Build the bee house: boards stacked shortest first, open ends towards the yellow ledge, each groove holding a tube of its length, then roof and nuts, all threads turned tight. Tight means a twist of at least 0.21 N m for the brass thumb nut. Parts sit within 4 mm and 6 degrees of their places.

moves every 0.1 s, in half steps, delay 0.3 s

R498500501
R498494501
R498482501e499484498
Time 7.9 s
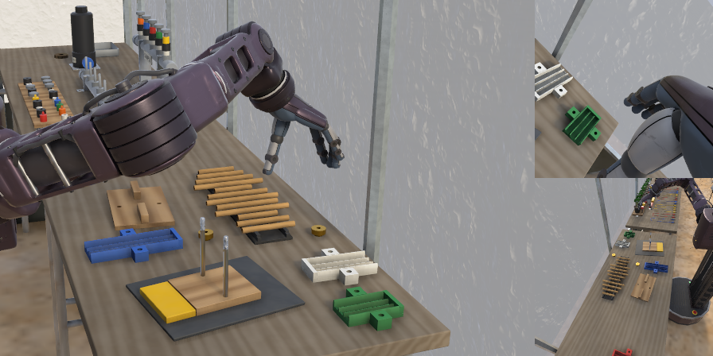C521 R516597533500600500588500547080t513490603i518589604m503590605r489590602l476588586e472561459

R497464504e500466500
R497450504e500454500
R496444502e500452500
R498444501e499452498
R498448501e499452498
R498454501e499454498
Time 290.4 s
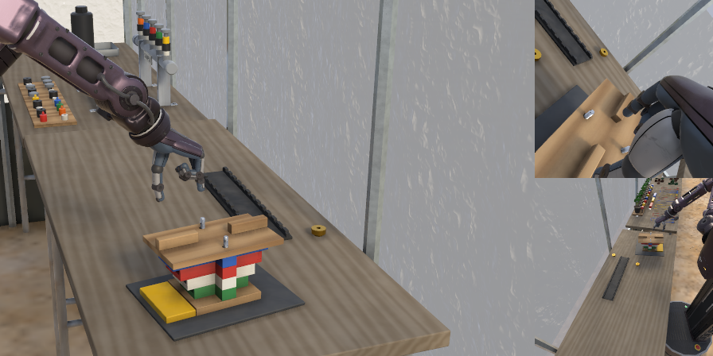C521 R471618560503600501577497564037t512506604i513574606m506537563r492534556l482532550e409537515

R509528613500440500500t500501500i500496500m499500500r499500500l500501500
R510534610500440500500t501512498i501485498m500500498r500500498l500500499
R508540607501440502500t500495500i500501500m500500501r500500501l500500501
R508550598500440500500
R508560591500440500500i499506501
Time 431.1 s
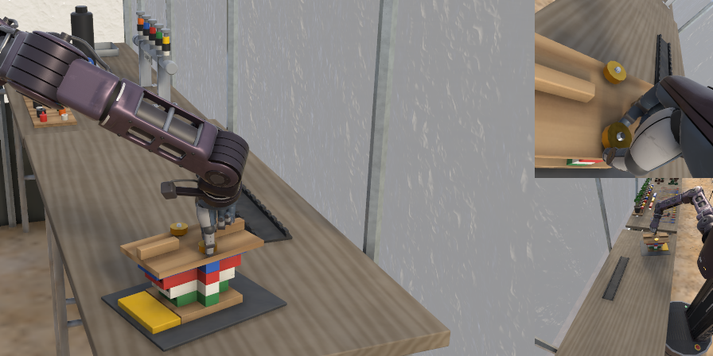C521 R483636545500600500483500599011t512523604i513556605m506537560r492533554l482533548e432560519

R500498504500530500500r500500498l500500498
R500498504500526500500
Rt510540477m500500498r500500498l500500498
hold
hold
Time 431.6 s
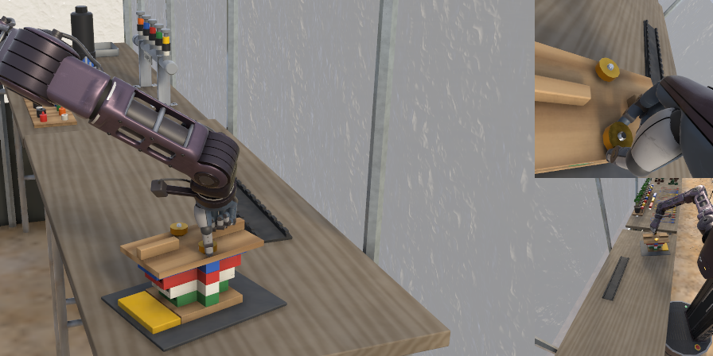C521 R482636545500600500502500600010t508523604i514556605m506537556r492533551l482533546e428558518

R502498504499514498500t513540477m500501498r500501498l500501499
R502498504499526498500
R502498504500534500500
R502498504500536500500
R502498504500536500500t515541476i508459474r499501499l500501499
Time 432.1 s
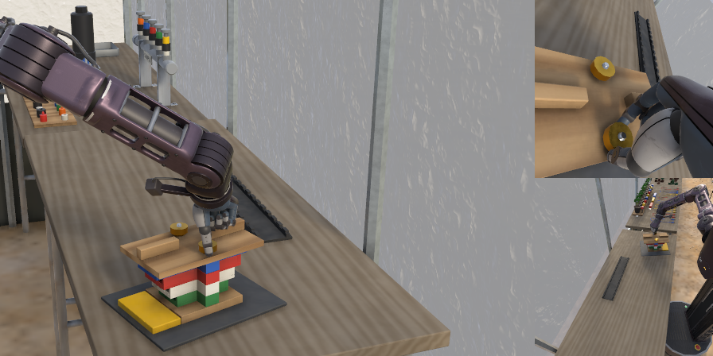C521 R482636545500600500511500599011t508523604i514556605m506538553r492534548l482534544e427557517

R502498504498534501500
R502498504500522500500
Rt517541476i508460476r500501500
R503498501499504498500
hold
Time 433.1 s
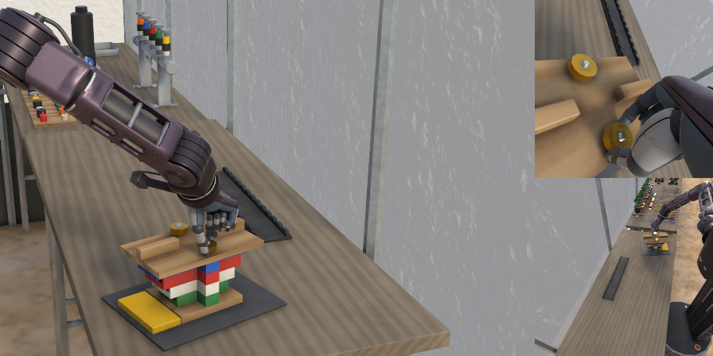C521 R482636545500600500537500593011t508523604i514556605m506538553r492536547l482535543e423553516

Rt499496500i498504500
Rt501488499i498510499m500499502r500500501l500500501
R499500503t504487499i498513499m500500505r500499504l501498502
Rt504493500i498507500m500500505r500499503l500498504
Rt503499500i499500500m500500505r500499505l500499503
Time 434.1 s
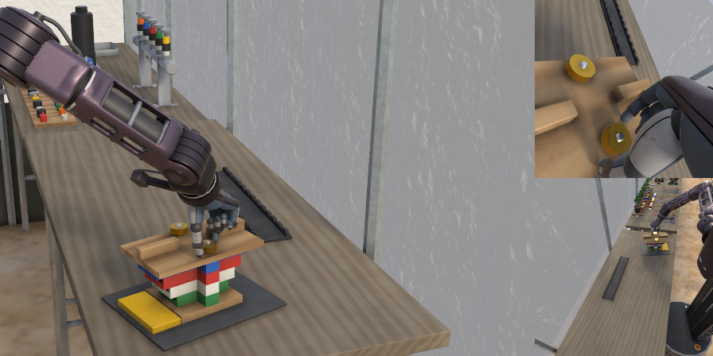C521 R482634545500600500538500593028t512511604i513567605m506537561r492534554l482533547e423551516

R502434462500486500500t500478499i500522499l500500501
R505438436500478500500t500480498l500500501
R507446426500474500500i500510498l501500502
R506456433501476502500
R504468452501482502500
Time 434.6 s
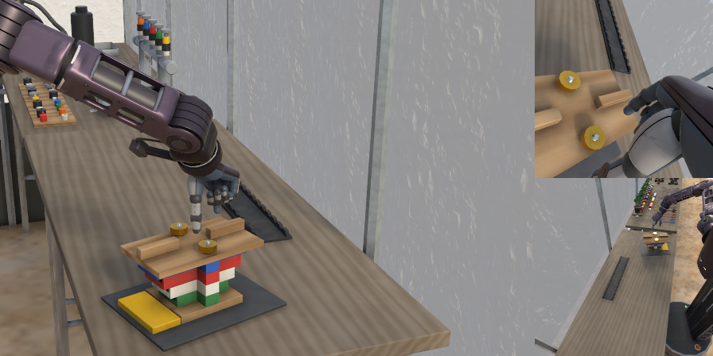C521 R483619538500600500530500595056t513493604i513587605m506536562r492534556l482533548e418548515

R501480473498490501500
R499492489
hold
R499500503500500500500
hold
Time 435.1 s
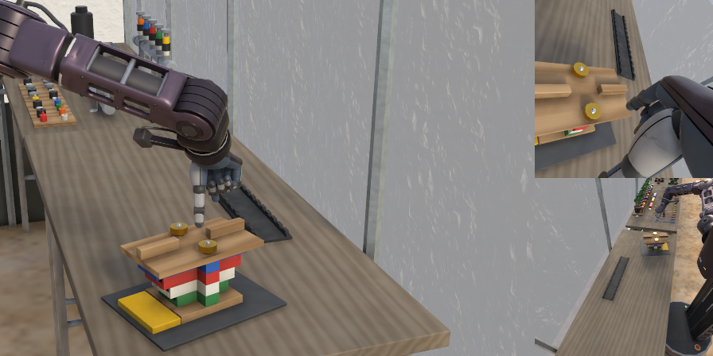C521 R484612527500600500518500598059t512490603i513587605m506536562r492534556l482533550e420549515

hold
hold
hold
hold
hold
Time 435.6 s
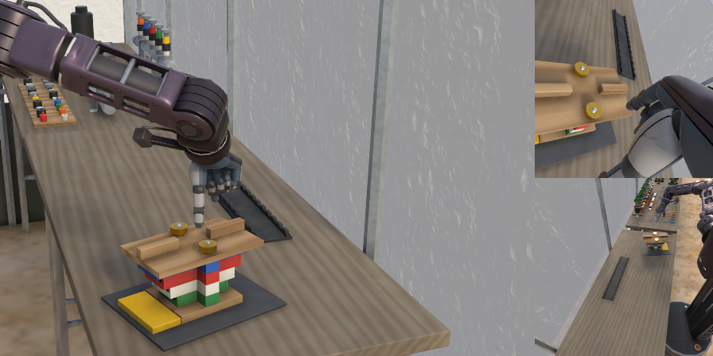C521 R484612527500600500518500598059t512490603i513587605m506536562r492534556l482533550e420549515

hold
hold
hold
hold
hold
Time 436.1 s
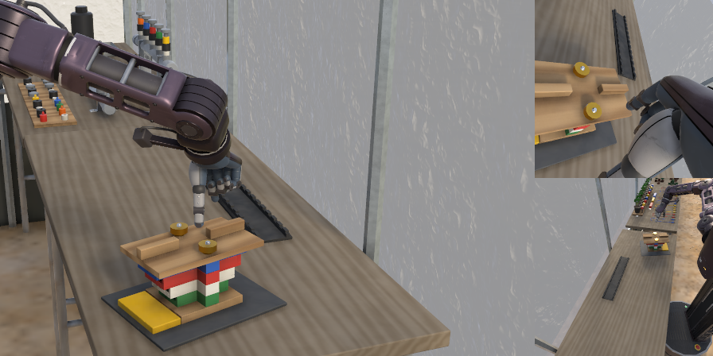C521 R484612527500600500518500598059t512490603i513587604m506536562r492534556l482533550e420549515

done
